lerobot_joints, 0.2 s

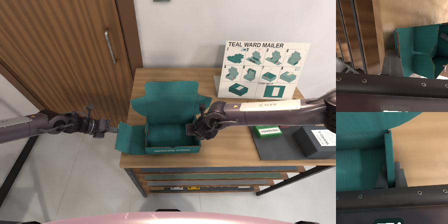R joints 81 35 -118 99 -41 -37 -37, 519 -130 28, 48 1 -88, 4 -100 0, 9. L joints 76 60 -119 85 -13 30 -60, 508 229 37, 22 -70 -68, -15 -71 68, 0. Torso joints 844. Base. Head 0 53. Camera 129 2 687, 60 0 -80, 0 -100 0
{"right_j1.pos": 80.8, "right_j2.pos": 35.0, "right_j3.pos": -118.1, "right_j4.pos": 99.4, "right_j5.pos": -40.9, "right_j6.pos": -37.1, "right_j7.pos": -36.9, "right_grip.pos": 8, "left_j1.pos": 75.7, "left_j2.pos": 60.3, "left_j3.pos": -119.0, "left_j4.pos": 84.7, "left_j5.pos": -13.4, "left_j6.pos": 29.8, "left_j7.pos": -60.3, "left_grip.pos": 0, "t1.pos": 843.6, "forward.pos": 0.0, "left.pos": 0.0, "turn_left.pos": 0.0, "pan.pos": 0.0, "tilt.pos": 52.7}

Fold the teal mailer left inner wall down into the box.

{"right_j1.pos": 80.3, "right_j2.pos": 35.1, "right_j3.pos": -119.4, "right_j4.pos": 99.7, "right_j5.pos": -37.2, "right_j6.pos": -39.7, "right_j7.pos": -38.3, "right_grip.pos": 0, "left_j1.pos": 78.3, "left_j2.pos": 61.4, "left_j3.pos": -118.5, "left_j4.pos": 90.0, "left_j5.pos": -15.6, "left_j6.pos": 24.8, "left_j7.pos": -59.8, "left_grip.pos": 14, "t1.pos": 843.2, "forward.pos": 0.0, "left.pos": -0.1, "turn_left.pos": 0.0, "pan.pos": -0.2, "tilt.pos": 52.6}
